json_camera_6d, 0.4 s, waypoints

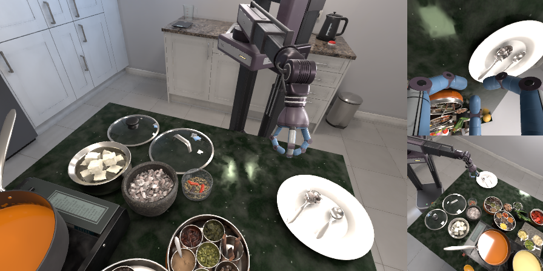R 264 60 647, -3 98 22, 64 18 -75, 28, tips 0 -22 133, 19 11 133, -19 11 133. Camera 588, 5 -75 -66
{"arm": {"position": [0.264, 0.060, 0.647], "rotation": [0.770, -0.120, 0.626, 0.637, 0.184, -0.748], "gripper": 0.028, "thumb": [0.000, -0.022, 0.133], "index": [0.019, 0.011, 0.133], "middle": [-0.019, 0.011, 0.133]}}

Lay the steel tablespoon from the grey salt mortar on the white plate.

{"done": true}
